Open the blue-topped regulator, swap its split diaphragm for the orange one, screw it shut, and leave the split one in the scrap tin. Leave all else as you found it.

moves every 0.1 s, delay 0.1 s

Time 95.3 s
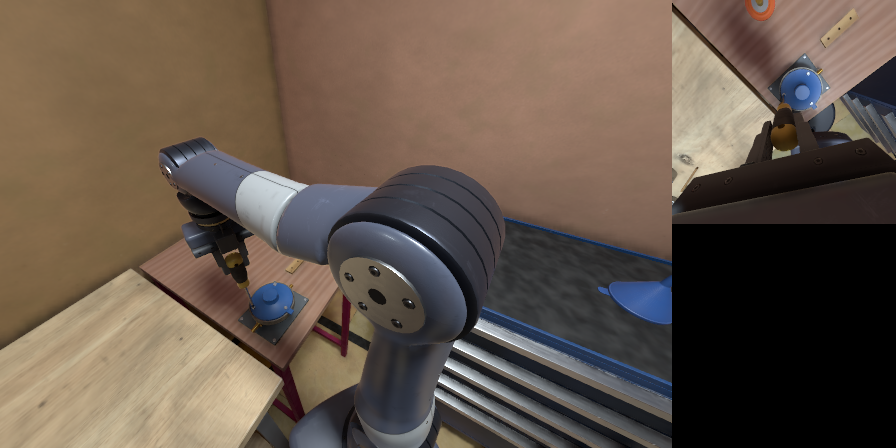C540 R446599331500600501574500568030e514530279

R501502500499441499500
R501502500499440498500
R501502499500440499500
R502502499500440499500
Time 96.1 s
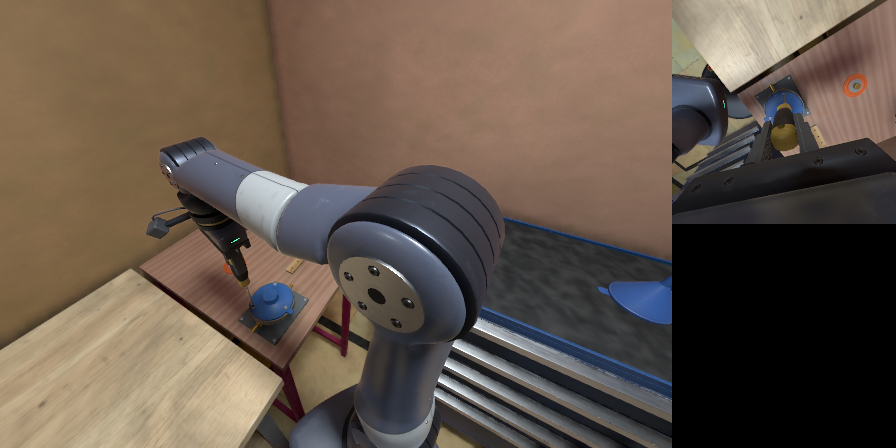C540 R446599331500600501419499559030e514530279

R502501500500441499500
R501501500500443499500
R501501500500465499500
hold
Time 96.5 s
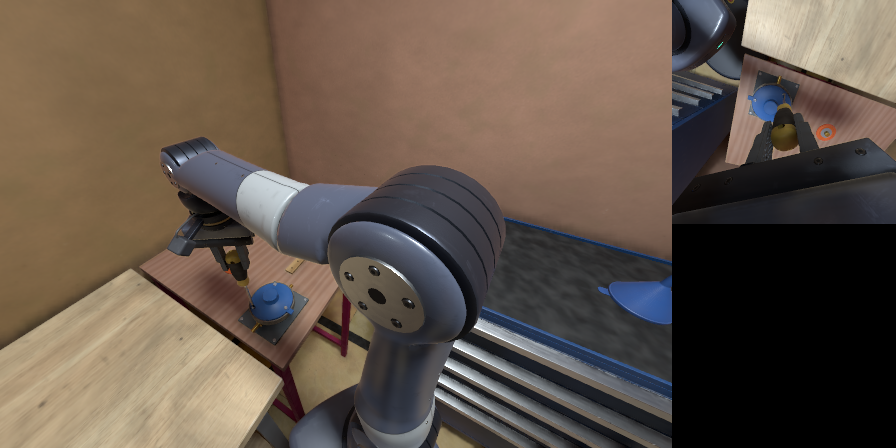C540 R446599331499600500402500482030e514530279

hold
hold
R501498500
R501494500500503499500
R501494500500524500500
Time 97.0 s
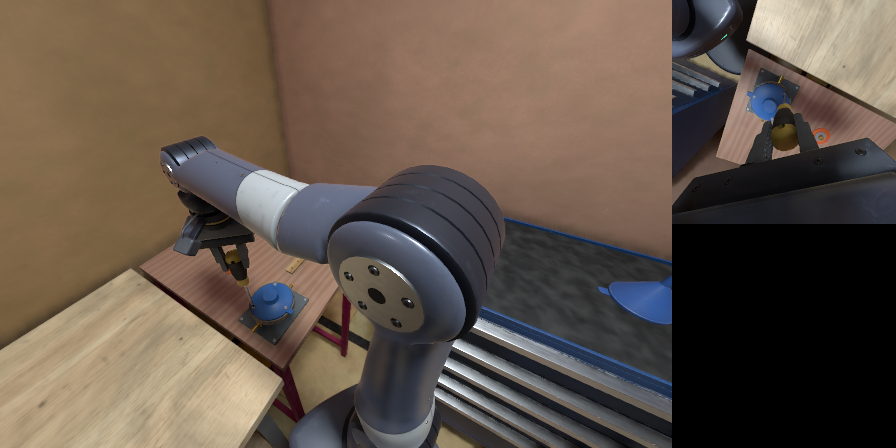C540 R446599331500600500402500478030e514530279

R501498500500546501500
R501499500499556501500
R501499499499558501500
R501500499500558501500
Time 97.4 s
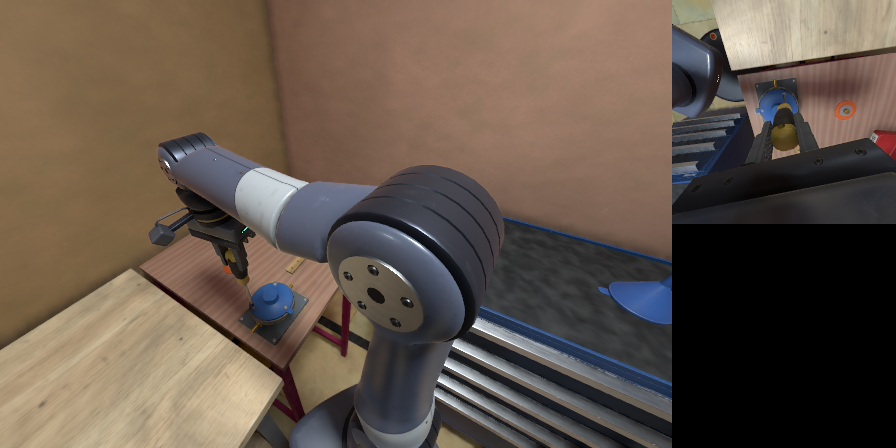C540 R446598331500600500410500544030e514530279

R501500500500558501500
R501499500500558501500
R501499500499558500500
R501499500499558501500
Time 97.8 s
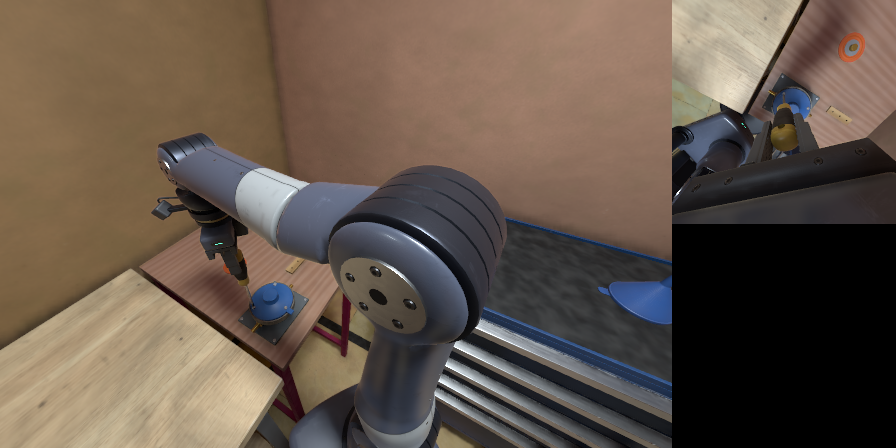C540 R446598331500600500477500597030e514530279

R500500500500559501500
R501500500500559501500
R501500500500558501500
R501499500500559501500
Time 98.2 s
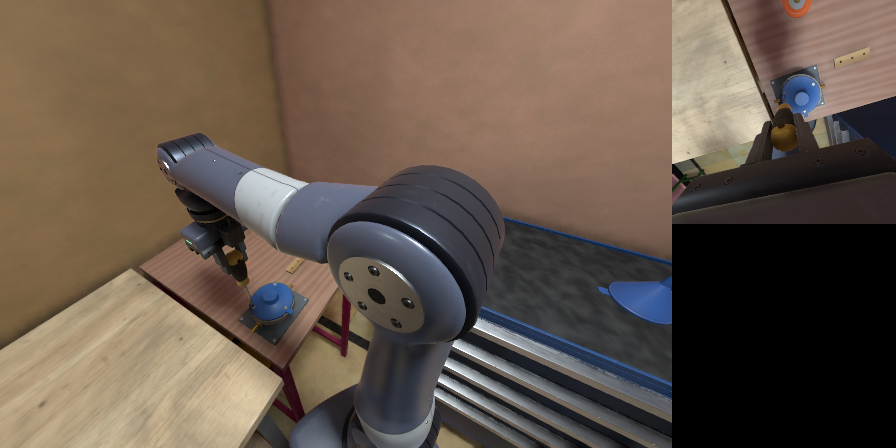C540 R446598331500600500560500580030e514530279

R501499500499559501500
R501499501499558501500
R501500501500559501500
R501500500500558501500
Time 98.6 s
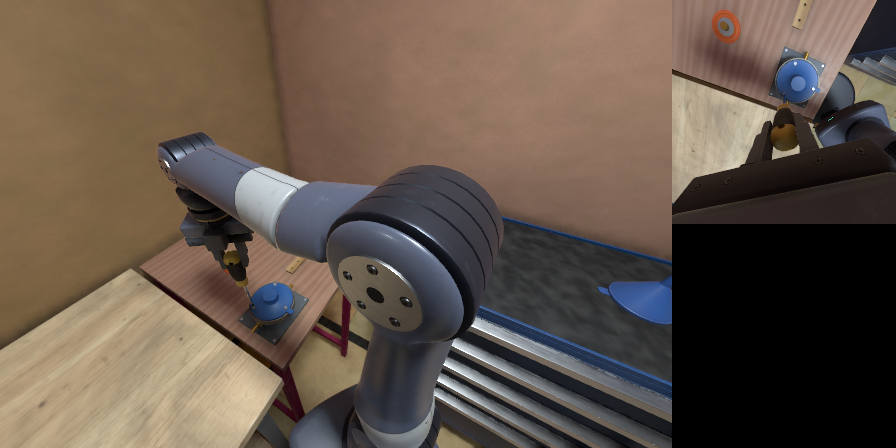C540 R446598331500600500600500504030e514530279

R501499499500559501500
R501499500500559501500
R501499500500559501500
R501500500499559501500
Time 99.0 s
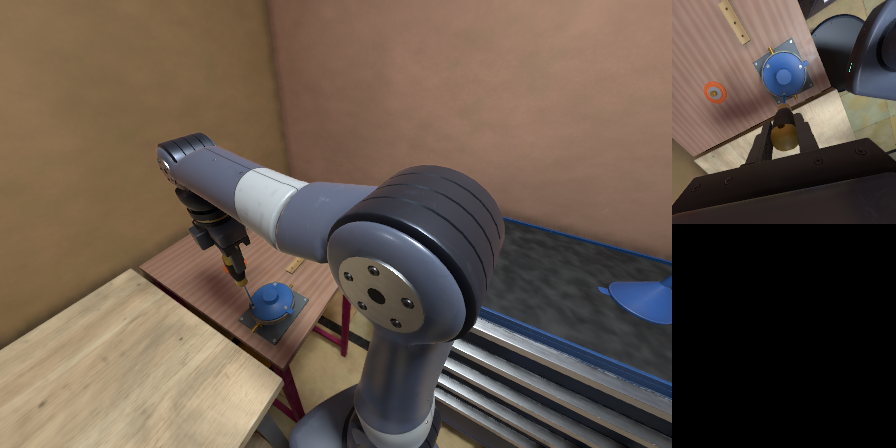C540 R446598331500600500567500425030e514530279

R501500500499555501500
R501504500500534500500
R501507500500509500500
R500506500500477500500
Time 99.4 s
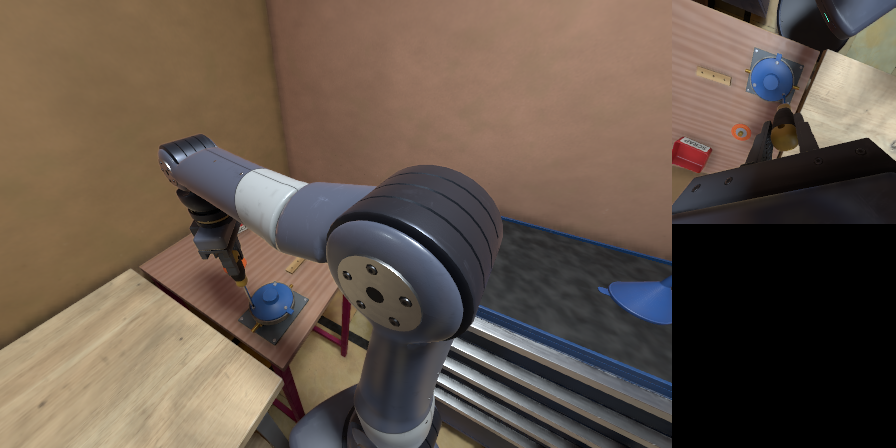C540 R446599331500600500510500401030e514530279

R501503500500454499500
R501502500500443499500
R501502500500440499500
R501502500500440499500
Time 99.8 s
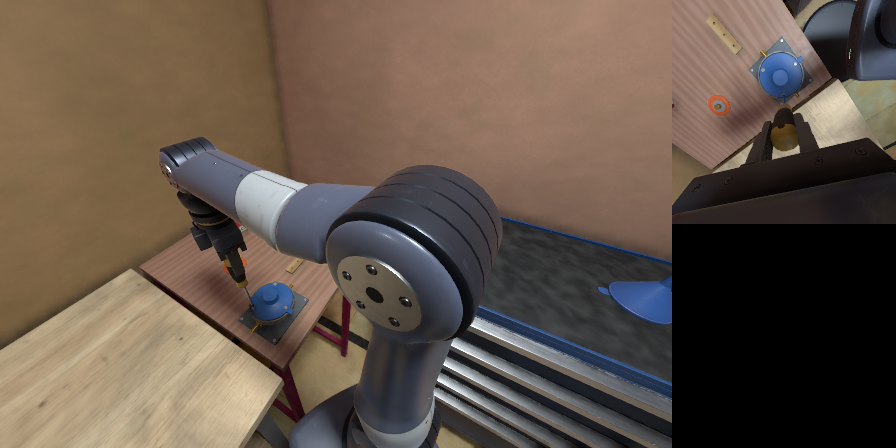C540 R446599331500600500569500428030e514530279

R501502500500440499500
R501502500500440499500
R501502499500440499500
R501502499500441499500
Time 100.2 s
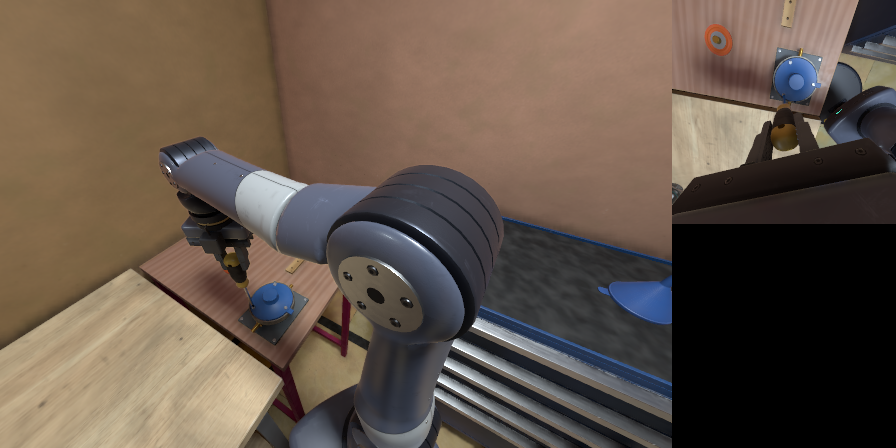C540 R446599331500600501600500508030e514530279

R501502499499441499500
R501502500499439498500
R501502500500440498500
R501502499500439499500
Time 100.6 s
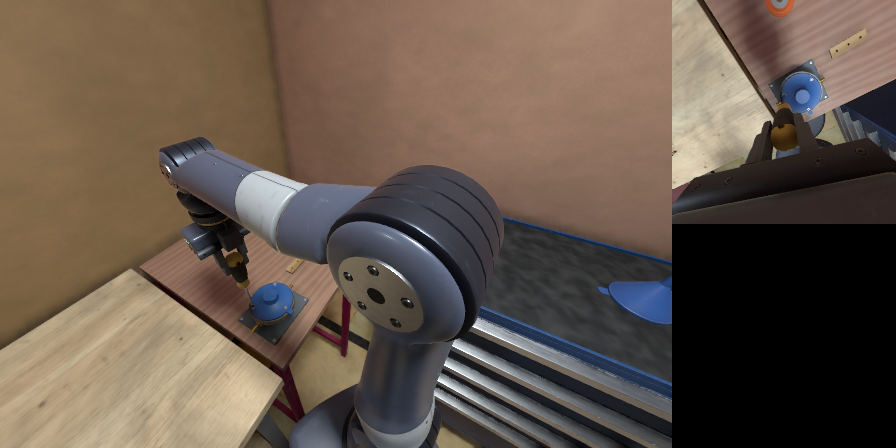C540 R446599331500600501557500582030e514530279

R502502499500441499500
R502502500500440499500
R501502500500441498500
R501502500500440498500
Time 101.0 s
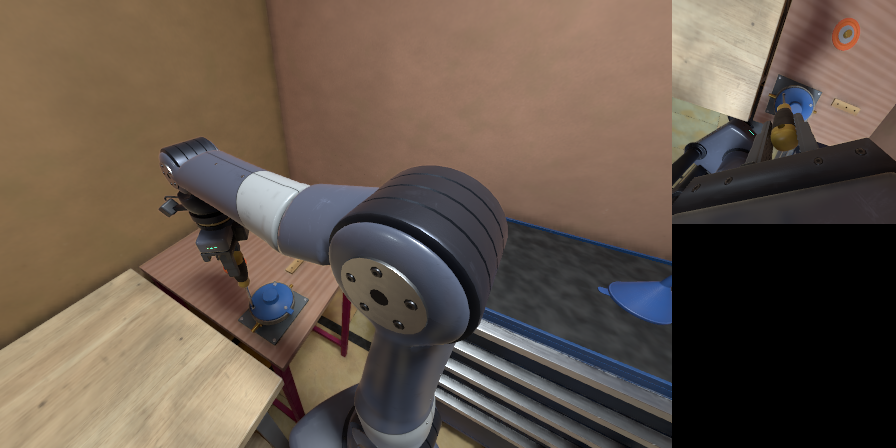C540 R446599331499600501473499596030e514530279

R501502500500440498500
R502502500500441499500
R502502500500440499500
R502502500500441499500
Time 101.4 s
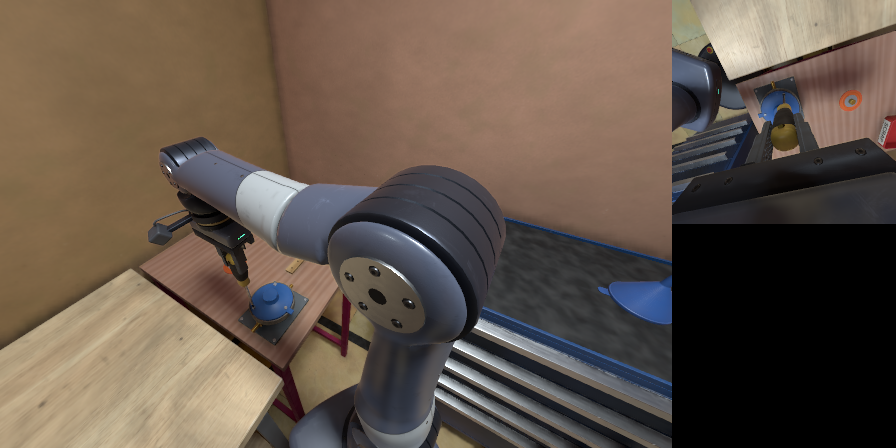C540 R446599331499600500408499540030e514530279

R501502500500444498500
R501502500500464499500
hold
hold
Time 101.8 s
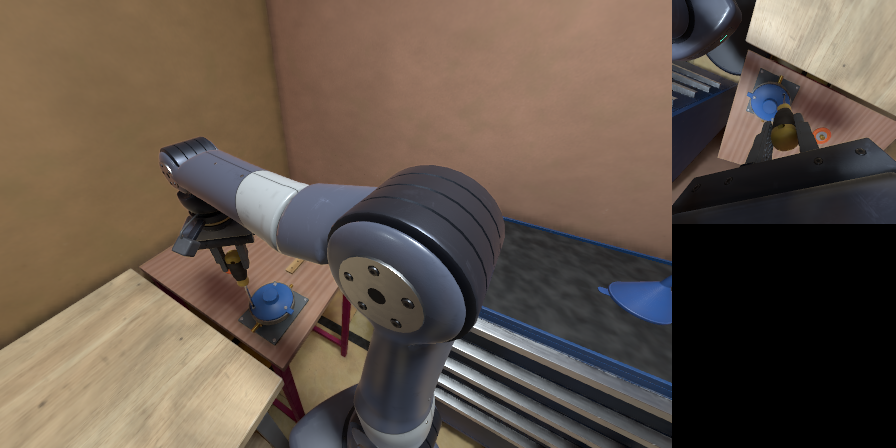C540 R446599331499600500402500478030e514530279

hold
R501495500
R501490500500503499500
R502489500500522500500
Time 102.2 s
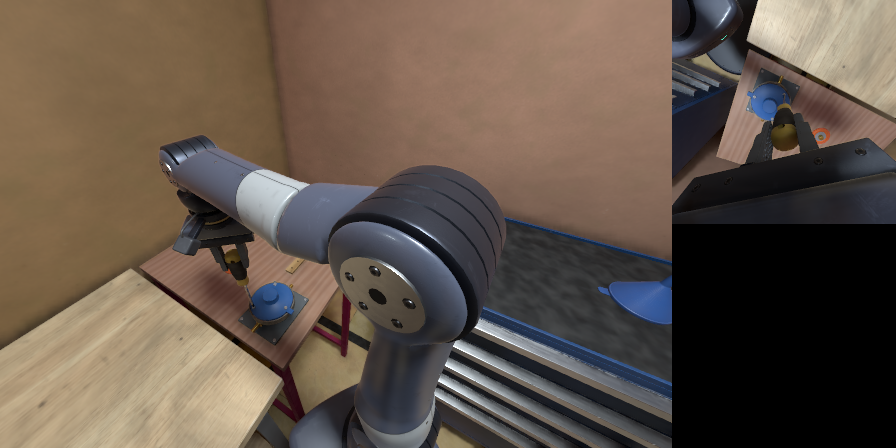C540 R446598331500600500402500479030e514530279

R502492500499543501500
R504493500499553501500
R504494500500554500500
R505494499500554500500
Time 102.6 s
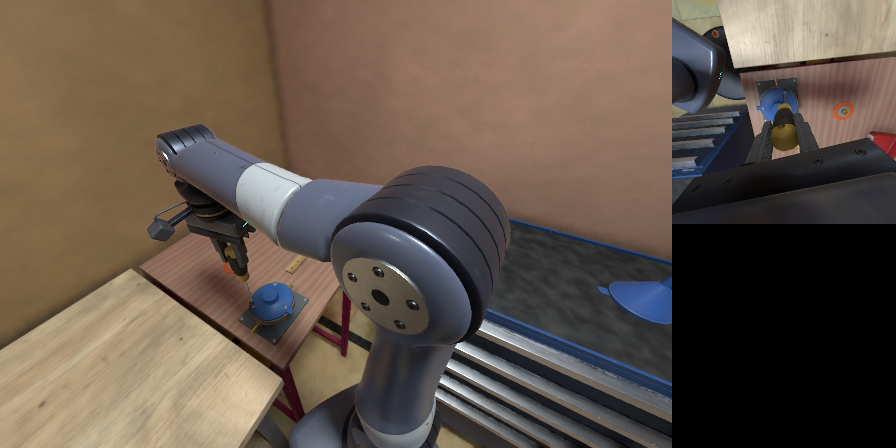C540 R447594331500600500409500540030e514530279

R506494499500554501500
R507495499500554501500
R508495499500555501500
R508496500500554501500
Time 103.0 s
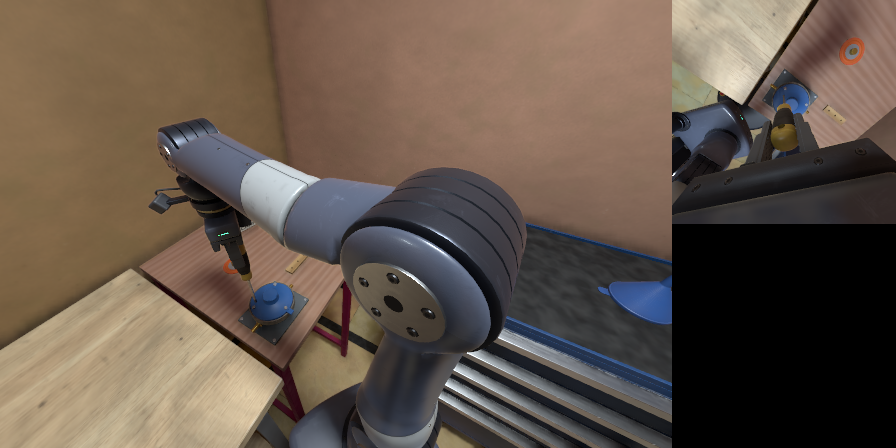C540 R449592330500600500467500594030e516530278

R509496500499555501500
R509497500499556501500
R509497499500555500500
R509497499500554500500
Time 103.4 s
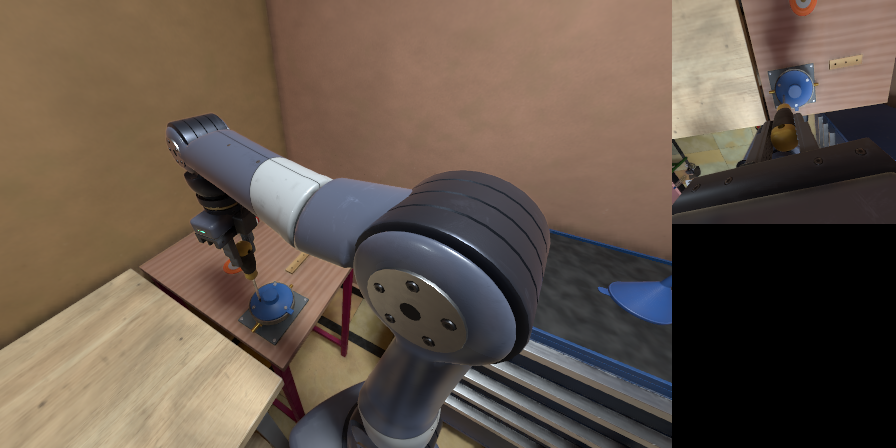C540 R452591330500600500547500588030e518529276

R510498499500554501500
R510499500500554501500
R510500500500555501500
R509501499500555501500
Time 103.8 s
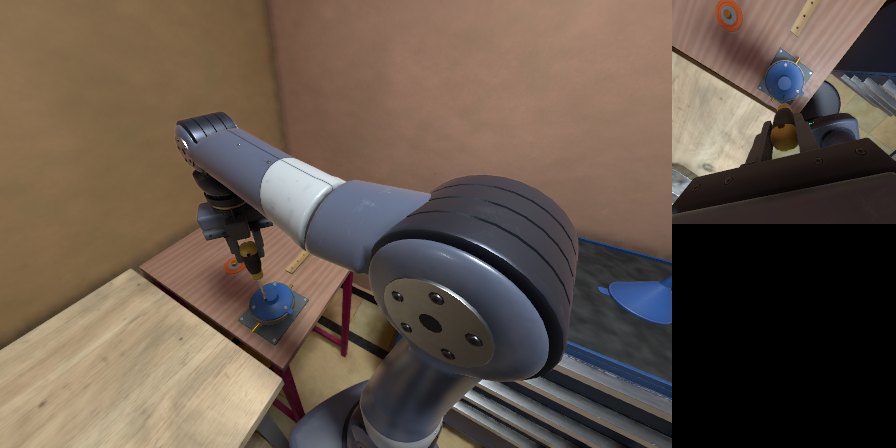C540 R456590330500600500596500526030e521529274

R509501499500556501500
R508501500499555501500
R508502500499555501500
R507503500500556500500
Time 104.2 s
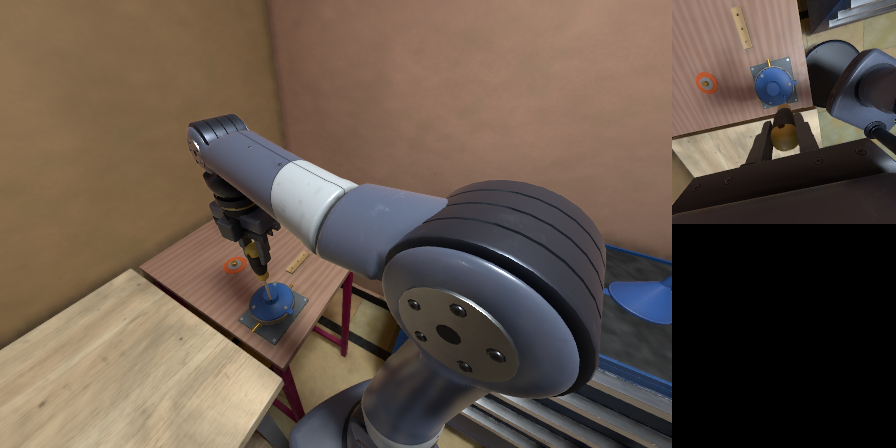C540 R460591330500600500584500446030e523529273

R506503499500554500500
R505504499500554501500
R505504500500555501500
R504504500500555501500
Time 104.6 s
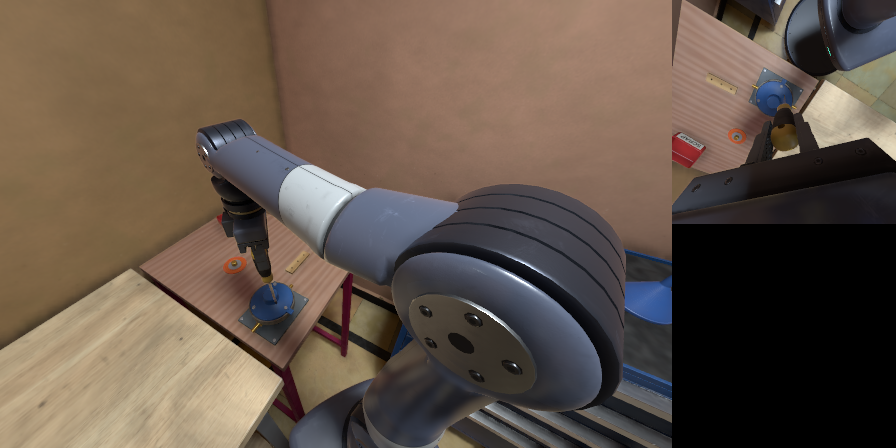C540 R462593330500600500518500402030e524529271

R503505500500551501500
R502503500500533500500
hold
R500500500500502500500
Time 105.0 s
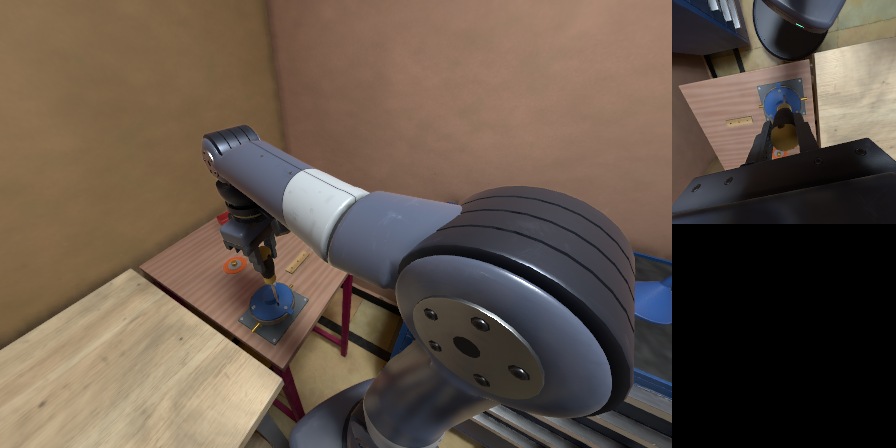C540 R463594330500600500460500409030e524529271

hold
hold
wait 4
R508502504
R514506506
